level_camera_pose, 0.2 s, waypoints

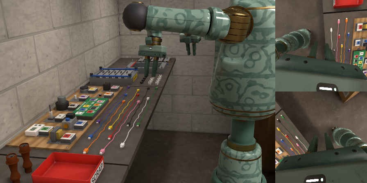R 300 320 1681, 14 97 21, 84 -1 -55, 23. L 41 314 1215, -14 97 -22, -86 -1 50, 23. Base. Camera 641, -1 31 95, 100 4 0
R575580670514597521584499445023 L510579554486597478414499550023 B500500500

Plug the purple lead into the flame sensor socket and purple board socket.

R575585670514597521584499445023 L510583554
